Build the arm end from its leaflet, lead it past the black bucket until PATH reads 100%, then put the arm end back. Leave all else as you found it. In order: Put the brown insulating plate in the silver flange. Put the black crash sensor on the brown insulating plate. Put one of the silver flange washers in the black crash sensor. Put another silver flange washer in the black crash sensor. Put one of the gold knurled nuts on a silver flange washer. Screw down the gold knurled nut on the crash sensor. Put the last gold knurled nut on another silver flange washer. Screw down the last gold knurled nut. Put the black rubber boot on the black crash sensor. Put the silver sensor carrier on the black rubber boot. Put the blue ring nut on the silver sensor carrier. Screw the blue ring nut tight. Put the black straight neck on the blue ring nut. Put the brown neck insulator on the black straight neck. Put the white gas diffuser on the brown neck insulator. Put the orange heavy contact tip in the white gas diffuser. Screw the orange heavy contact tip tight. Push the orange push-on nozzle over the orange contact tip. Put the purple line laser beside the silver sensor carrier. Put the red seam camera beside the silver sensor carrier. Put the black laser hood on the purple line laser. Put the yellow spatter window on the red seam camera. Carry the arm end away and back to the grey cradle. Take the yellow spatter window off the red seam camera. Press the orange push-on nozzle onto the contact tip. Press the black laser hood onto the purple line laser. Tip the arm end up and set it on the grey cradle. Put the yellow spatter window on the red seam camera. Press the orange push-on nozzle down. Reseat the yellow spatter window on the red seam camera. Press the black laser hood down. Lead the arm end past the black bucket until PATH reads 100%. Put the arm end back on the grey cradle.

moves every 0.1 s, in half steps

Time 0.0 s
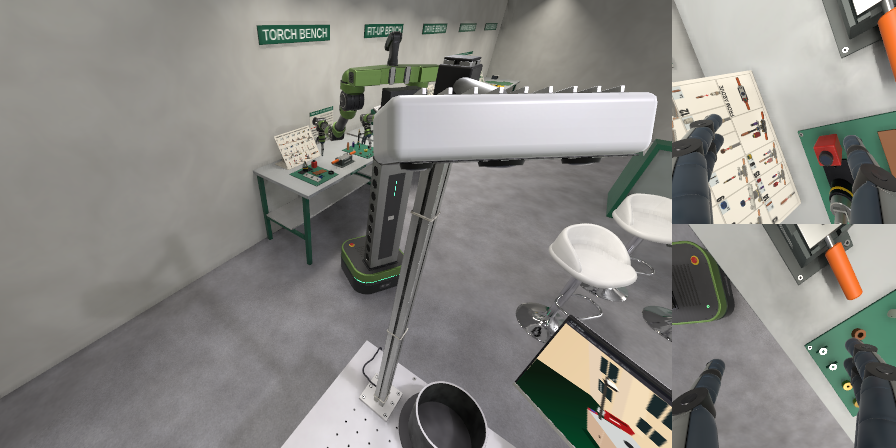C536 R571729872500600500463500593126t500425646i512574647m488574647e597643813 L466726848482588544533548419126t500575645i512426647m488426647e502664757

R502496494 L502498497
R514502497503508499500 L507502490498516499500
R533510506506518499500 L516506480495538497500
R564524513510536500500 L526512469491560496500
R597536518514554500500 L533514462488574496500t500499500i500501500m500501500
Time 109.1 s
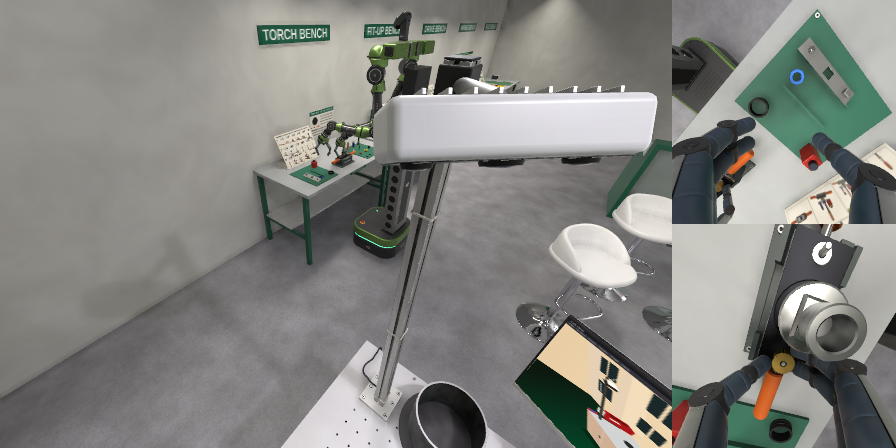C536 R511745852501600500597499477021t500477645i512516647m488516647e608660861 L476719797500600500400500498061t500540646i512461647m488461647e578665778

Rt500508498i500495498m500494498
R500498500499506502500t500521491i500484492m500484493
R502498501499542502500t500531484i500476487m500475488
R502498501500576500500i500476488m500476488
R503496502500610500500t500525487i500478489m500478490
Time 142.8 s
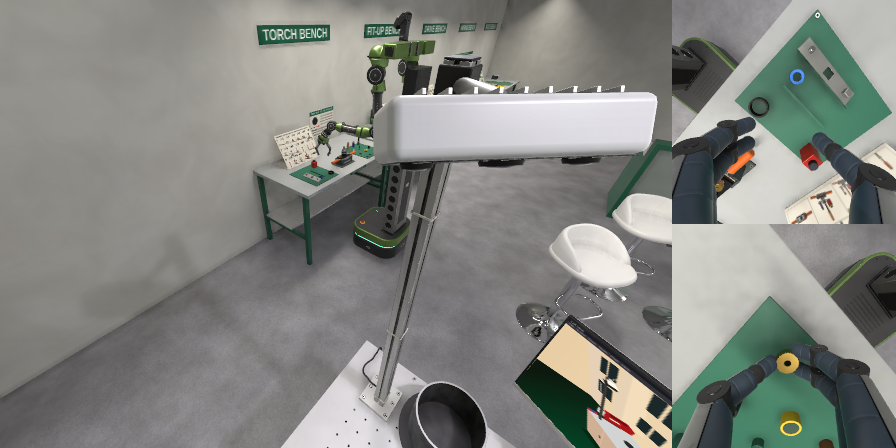C536 R605757935500600500519500402014t500485644i512517646m488517646e647664850 L476719797500600500400500498061t500540646i512461647m488461647e578665778

hold
hold
R501498498
hold
R496498495500498500500
R478492480500492500500
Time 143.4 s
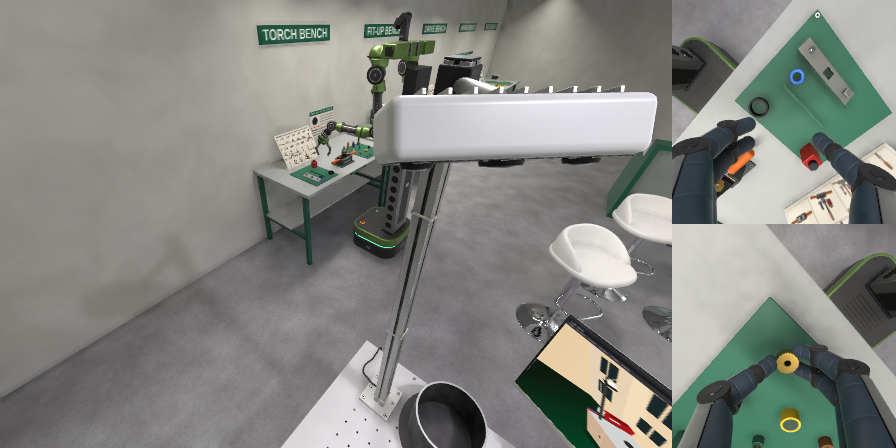C536 R605756935500600500519500402014t500485644i512517646m488517646e647664850 L476719797500600500400500498061t500540646i512461647m488461647e578665778

R454484461500484500500
R427474440500474500500
R409468425498468499500
R397466414497464501500
R393466409497464501500
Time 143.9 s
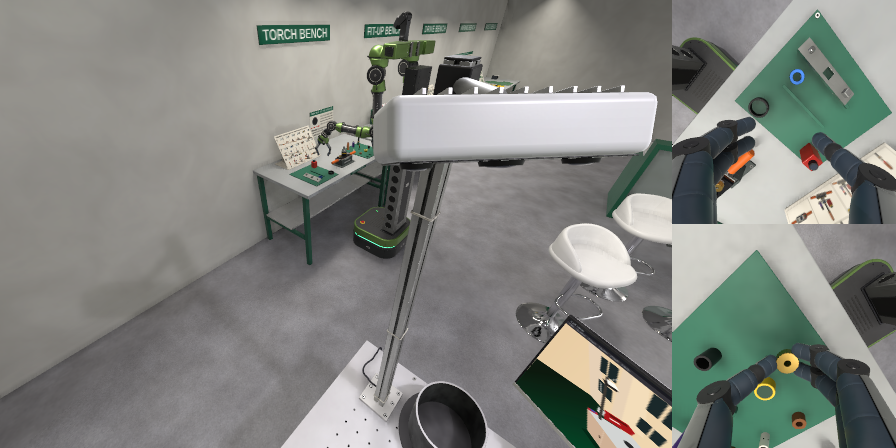C536 R592752925501600500533500406014t500485644i512517646m488517646e653663851 L476719797500600500400500498061t500540646i512461647m488461647e578665778

R391464408497464501500
R391464408496464499500
R390464409496462499500
R390464409496462499500
R389464408496462499500t500513495i500487495
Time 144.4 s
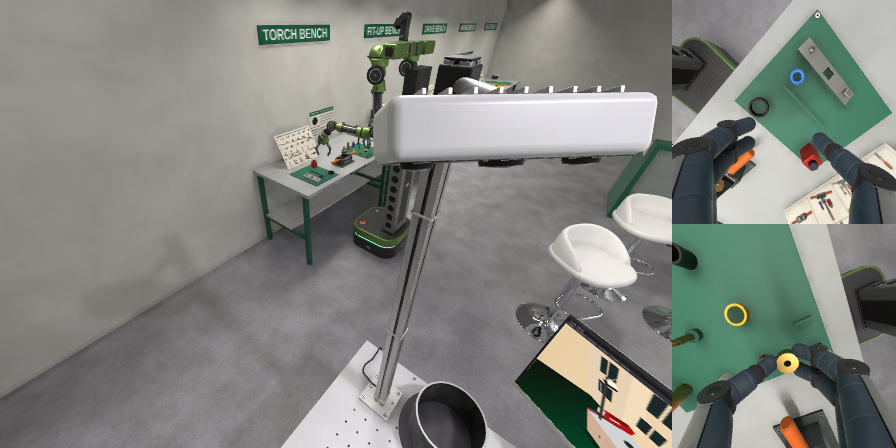C536 R572746908502600499555498416014t500485644i512517646m488517646e654664858 L476719797500600500400500498061t500540646i512461647m488461647e578665778

R389462408497462501500
R389462408497462501500
R391464408497462501500
R389464408496464499500
R391464408496464499500
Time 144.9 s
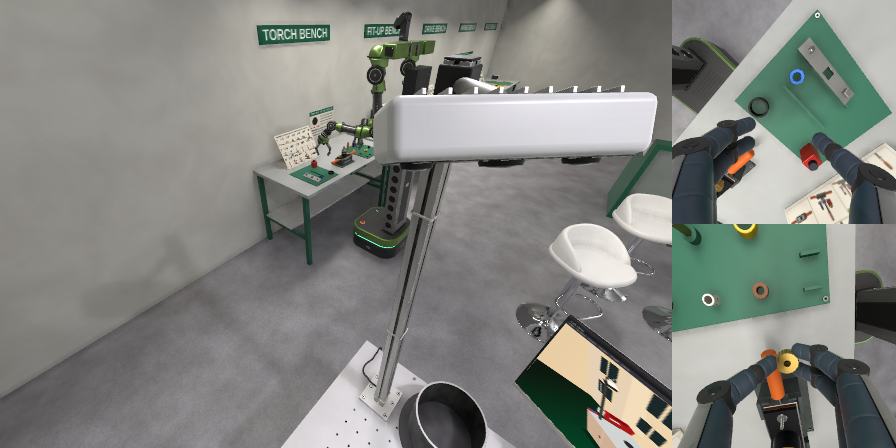C536 R550739891503600498574497432014t500485645i512516646m488516646e645665865 L476719797500600500400500498061t500540646i512461647m488461647e578665778

R393464411497464498500
R400464416498466499500
R418470429498474499500
R436476446498482499500
R457484463497488501500
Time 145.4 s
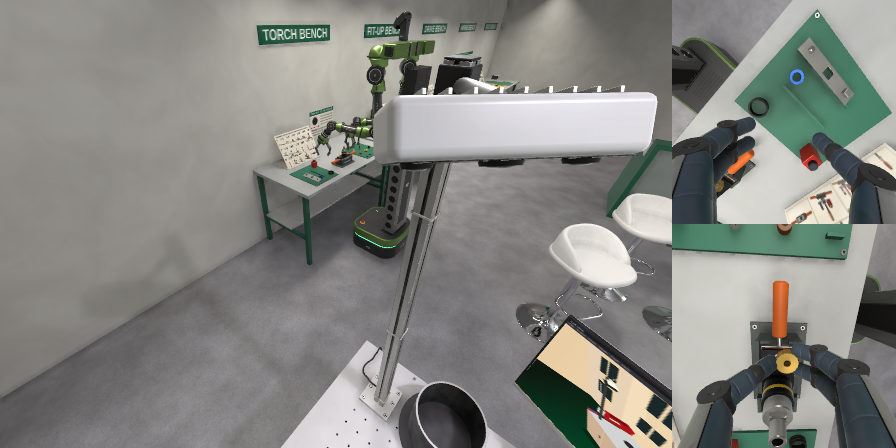C536 R532733876505600498586495448014t500485645i512516646m488516646e630665866 L476719797500600500400500498061t500540646i512461647m488461647e578665778

R473490476
R486494485
hold
R496496495
hold
